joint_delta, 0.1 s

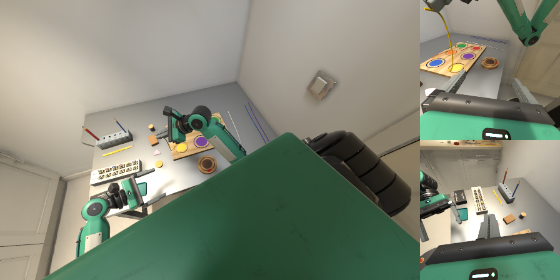R joints 10 11 -19 127 42 -79 144, 509 -33 1064, 46 71 -53, 89 -40 23, 2. L joints -10 18 -11 118 82 -75 102, 380 63 944, 5 -95 -32, -99 -1 -12, 110. Torso joints 767. Base. Camera 113 -36 1545, 47 -29 -84, -52 -85 0

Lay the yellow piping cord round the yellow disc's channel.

R457523528521515510494501
